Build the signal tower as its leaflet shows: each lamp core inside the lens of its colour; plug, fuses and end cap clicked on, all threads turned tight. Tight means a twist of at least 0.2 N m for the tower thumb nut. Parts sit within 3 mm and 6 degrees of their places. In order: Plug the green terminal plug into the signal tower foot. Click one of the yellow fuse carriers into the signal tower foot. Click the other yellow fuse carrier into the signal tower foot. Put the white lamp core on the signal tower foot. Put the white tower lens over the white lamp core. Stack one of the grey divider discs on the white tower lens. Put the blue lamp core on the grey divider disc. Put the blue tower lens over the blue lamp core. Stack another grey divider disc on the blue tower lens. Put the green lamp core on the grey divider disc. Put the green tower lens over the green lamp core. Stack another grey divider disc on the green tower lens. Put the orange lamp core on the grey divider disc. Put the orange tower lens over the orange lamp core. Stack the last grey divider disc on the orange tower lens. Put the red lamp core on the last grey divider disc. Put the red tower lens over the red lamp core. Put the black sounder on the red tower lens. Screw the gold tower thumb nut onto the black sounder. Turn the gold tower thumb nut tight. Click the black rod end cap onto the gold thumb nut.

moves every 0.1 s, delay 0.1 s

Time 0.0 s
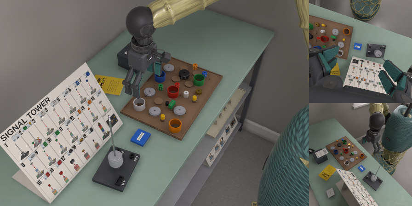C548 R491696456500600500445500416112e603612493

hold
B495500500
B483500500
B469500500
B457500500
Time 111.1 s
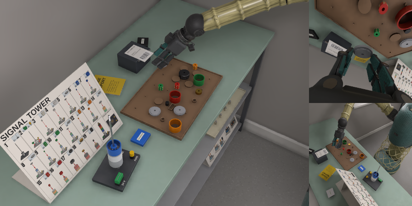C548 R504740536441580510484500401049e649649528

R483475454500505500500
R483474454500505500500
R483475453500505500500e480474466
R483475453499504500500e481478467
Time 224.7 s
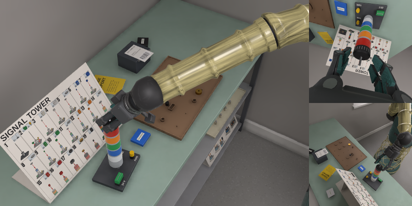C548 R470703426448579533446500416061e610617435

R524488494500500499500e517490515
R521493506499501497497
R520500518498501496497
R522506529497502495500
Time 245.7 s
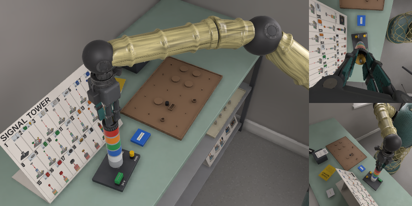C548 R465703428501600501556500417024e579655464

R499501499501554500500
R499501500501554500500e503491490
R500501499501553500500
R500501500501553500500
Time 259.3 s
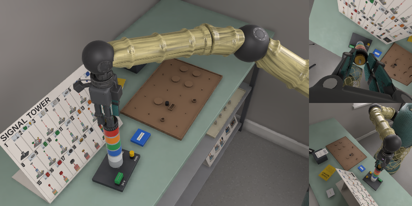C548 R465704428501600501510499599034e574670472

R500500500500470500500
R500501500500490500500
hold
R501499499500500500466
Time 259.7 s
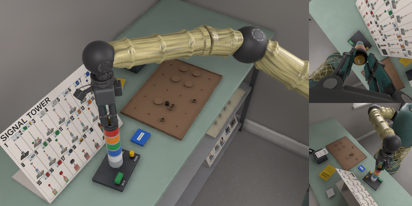C548 R465704428500600502483499599034e574671473

hold
hold
hold
R499500501500504500500
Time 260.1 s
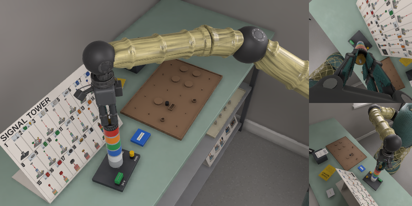C548 R465704428501600501483499599024e574671473

R499500501500522500500
R499500501500541500500
R499500501501549500500
R499500501501551501500
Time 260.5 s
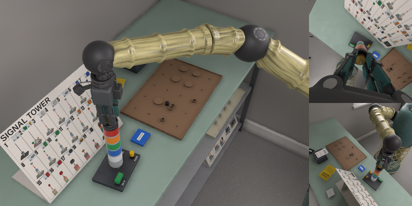C548 R465704428501600501533499595024e575668471

R499500500501552501500e504490496
R499500501501552500500
R499500500501552500500
R499500500501552501500e503491496
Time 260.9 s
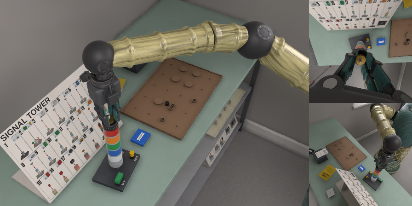C548 R465704428501600501589499545024e576663469

R499500500501553500500
R499500500500554500500
R499500500501555501500e504490494
R499500500501555500500
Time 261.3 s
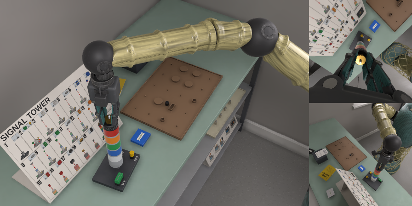C548 R465704428501600501594500467024e578659467

R499501500501554500500
R499501500501554501500e504489493
R499501500501554501500
R499501500500554501500
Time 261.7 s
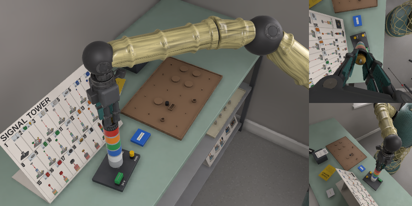C548 R465704428501600501541501409024e579655463

R499501500501555500500e503491489
R499501499501554500500
R499501499501554501500
R499501499501554501500e504490488
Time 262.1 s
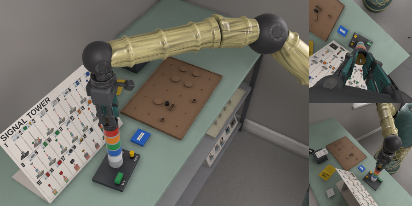C548 R465704428501600501461501408024e581650458

R499501499501554500500
R499501499500553500500
R499501499501554500500e503492487
R499502499501554500500
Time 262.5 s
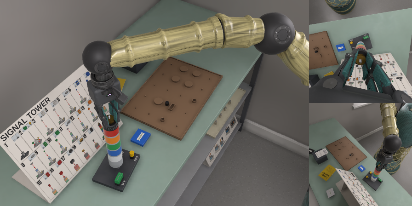C548 R465704428501600501406501465024e582646453

R499502499501554501500
R499502499501554501500
R499502499501553500500e502494483
R499502499501553500500
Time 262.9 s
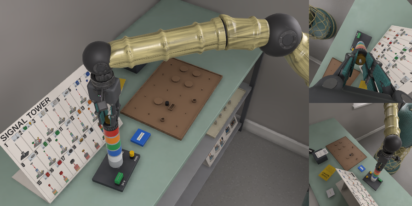C548 R465704429501600501410500545024e584643446

R499502499501551500500e502495484
R499502499501548501500e501497492
R499502499501540501500e501499497
R499502499500522500500
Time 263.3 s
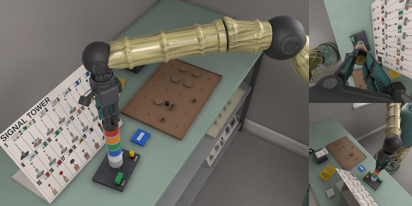C548 R465704429501600502461499592024e584641442

hold
hold
R499502499500500500510
hold
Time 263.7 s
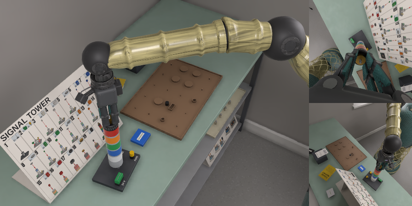C548 R465704429501600501467499594025e584641441

hold
hold
hold
R501499500500494500500
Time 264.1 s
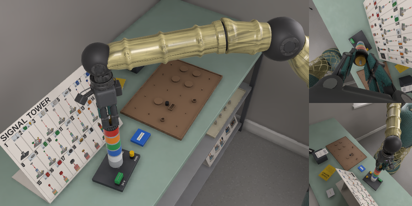C548 R465704428501600501467499594034e584642441

R500500500500486500500
R500500500500472500500
R500500500499457500500e499505517
R500499500499449500500
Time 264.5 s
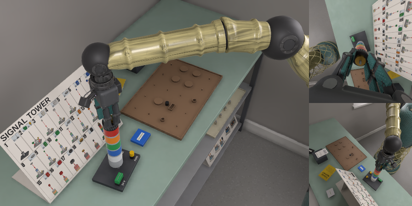C548 R465704428501600502432499573034e584643445

R500499501500447500500
R500500499500447500500e497509517
R500499499499446500500
R500500501499446499500
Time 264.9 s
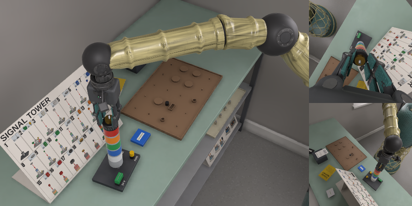C548 R465704428500600501400500500034e583646452

R501500501500447499500e496510515
R500500499500447500500
R500500500500447500500
R500500501500447500500e496511513
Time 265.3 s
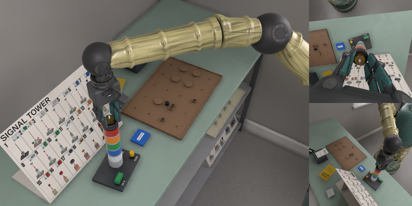C548 R465704428500600502431501428034e581650458

R500500500499447499500
R500500500499446499500
R500500499500447500500e496511510
R501499499500447500500
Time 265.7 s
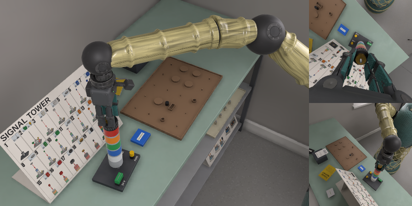C548 R465704428500600501505501400034e579655463

R501500501500447500500
R500500500500446500500e496511509
R500499499500446499500
R500500500500447499500
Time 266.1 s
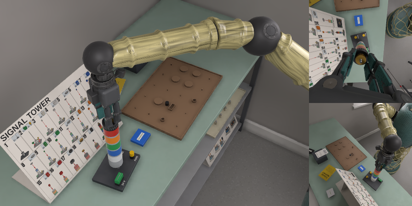C548 R465704428501600502576500435034e578659467

R500500500500447500500e496510508
R501500500500447500500
R500500501499448500500
R500500500499449500500e496510506
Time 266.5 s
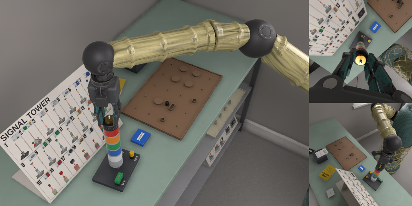C548 R465704428500600501600500509034e577663469

R500500500500450500500
R500500500500461499500
R500499499500481500500
hold
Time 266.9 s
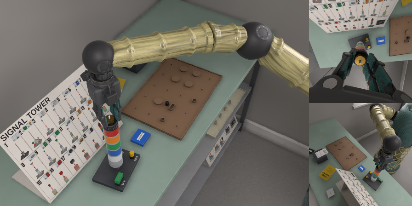C548 R465704428500600501580499560034e576666471

R500500500500500500500
R500500501500500500466
hold
hold
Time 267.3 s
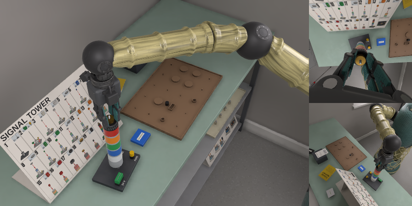C548 R465704428500600501580499560025e576666471

hold
R499500500500512500500e499501499
R499500500501533500500
R499500500501547500500e502493495
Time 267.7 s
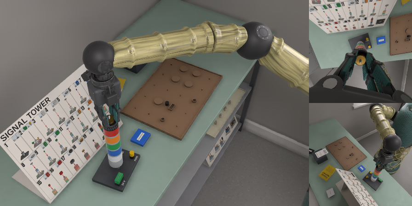C548 R465704428501600501591499541025e576665470

R499500500501551500500
R499500500500552500500e503492495
R499500500500552500500
R499500500501552500500e503491493
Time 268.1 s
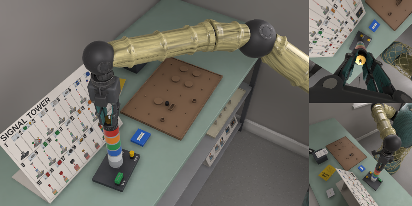C548 R465704428501600501594499466025e577661468

R499500500501552500500
R499500500501552501500e503490493
R499500499501552501500
R499500499501552501500e503490492
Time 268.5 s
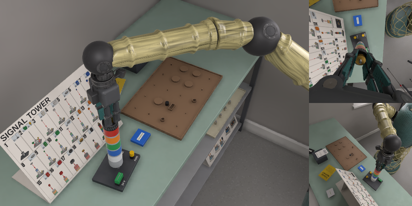C548 R465704428501600501543500410025e579657465

R498501499501552500500
R498501500501552500500
R499501500501552501500e504488491
R499501500501552501500
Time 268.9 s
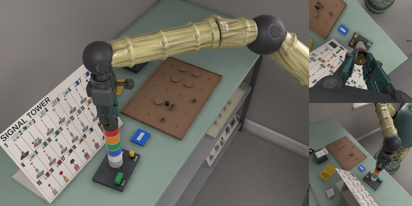C548 R465704428501600501468501405025e580653462

R499501500501552500500e502491488
R499501500501549500500
R499501500501542500500
R499501500501535500500e501495491
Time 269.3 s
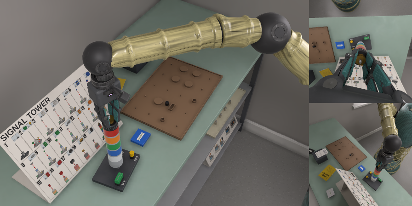C548 R465704428501600501414501449025e582649457

R499501500501530500500
R499501499500524500500
R499501499500518501500
R499501499500513501500
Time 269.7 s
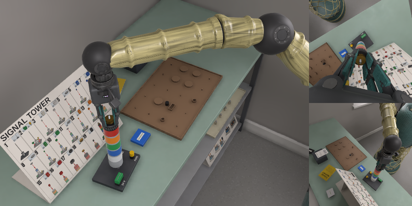C548 R465704428501600501402501482024e582647454

R499501499500510500500
R499501499500507500500
hold
hold
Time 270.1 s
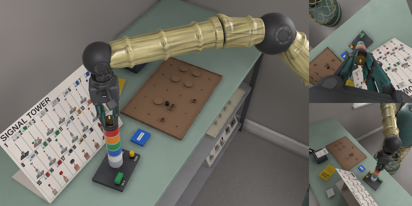C548 R465704428501600501400501491024e582646453

R499501499500505500500
R499501499500509500500
R499501499500510500500
R499501499500508500500
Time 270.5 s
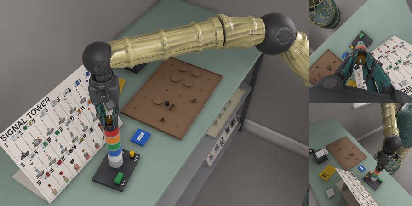C548 R465704428501600501400501500024e582646452

R499501499500505500500
hold
hold
R499501499500505500500e500501502
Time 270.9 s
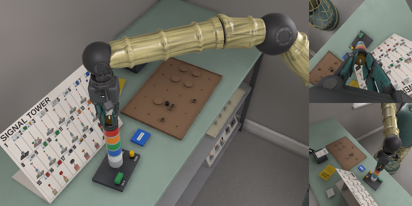C548 R465704428501600501400501503024e582646452

R499501499500509500500
R499501499500516500500
R499501499500522501500
R499501499501521501500
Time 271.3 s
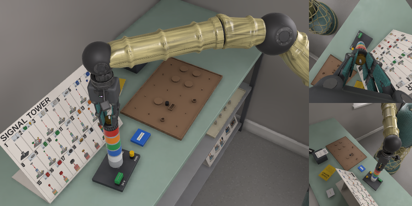C548 R465704429501600501402500522024e583645451

R499501499501517500500
R499501499500513500500
R499501499500510500500
hold
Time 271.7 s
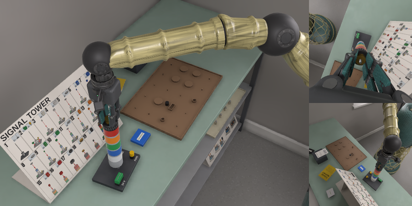C548 R465704429501600501408500540024e583644449

hold
R499501499500505500500e500501502
R499501499500509500500
R499501499500509500500
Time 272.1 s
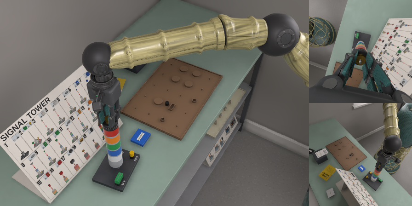C548 R465704428501600502411500546025e583644449

R499501499500507501500
hold
hold
R499501499500505500500
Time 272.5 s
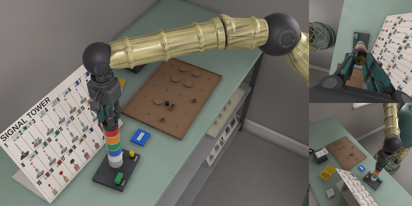C548 R465704428500600502414500551025e583644448

R499501499500509500500
R499501499500516500500
R499501499500521500500
R499501499500520501500
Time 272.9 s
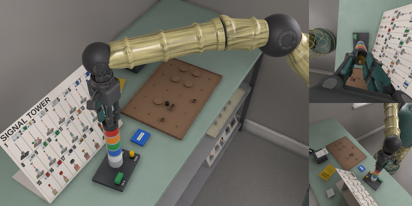C548 R465704429501600501426500568025e583643446

R499501499500516501500
R499501499500511500500e500500498
R499501499500509500500
hold
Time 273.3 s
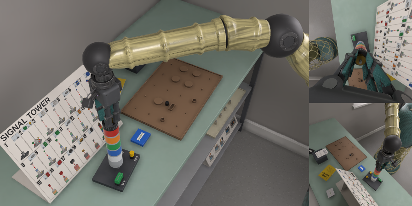C548 R465704429501600501439500579025e584642445

hold
R499501499500505500500
R499501499500509500500
R499501499500509500500
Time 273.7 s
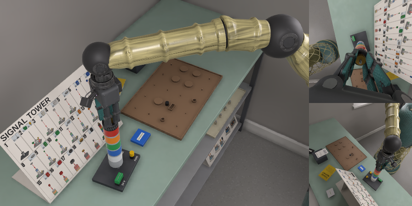C548 R465704429501600501445499584024e584642444

R499500499500507500500
hold
R499500499500502501500
hold
